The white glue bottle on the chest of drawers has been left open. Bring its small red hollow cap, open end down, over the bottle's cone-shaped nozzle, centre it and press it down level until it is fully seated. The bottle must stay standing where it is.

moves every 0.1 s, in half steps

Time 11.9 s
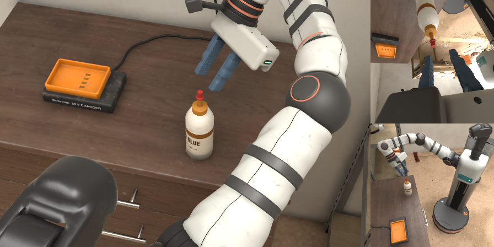C551 R504667412452583471552500415035e540632362

R519454512
R508476505
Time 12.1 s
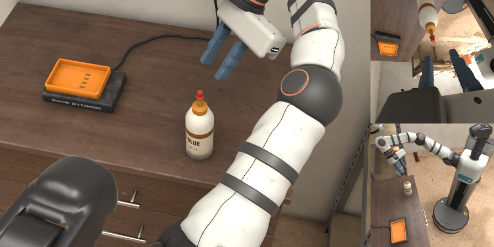C551 R506663413452583471552500415035e537630363

hold
hold
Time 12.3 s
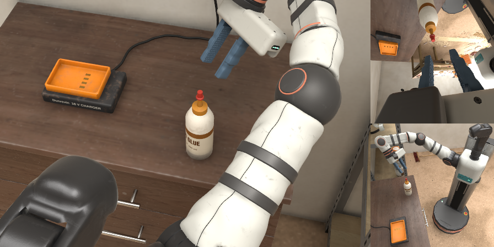C551 R506663413452583471552500415035e537630364

R499500497
hold
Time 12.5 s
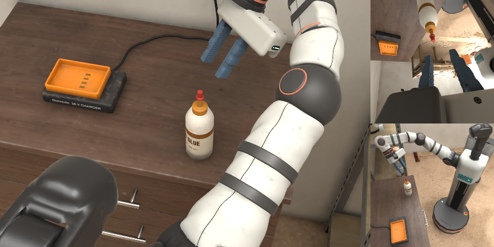C551 R506663413452583471552500415035e537630364

hold
hold
